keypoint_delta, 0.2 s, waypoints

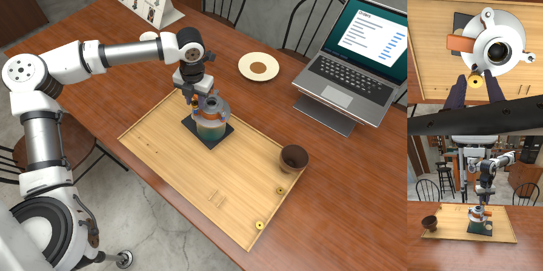R -41 605 480, 0 100 -1, 91 -1 -41, 32. Base. Camera 1537, -2 86 51, 100 2 0

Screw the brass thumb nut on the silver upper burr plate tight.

R499499500503501451498501547 B500500500
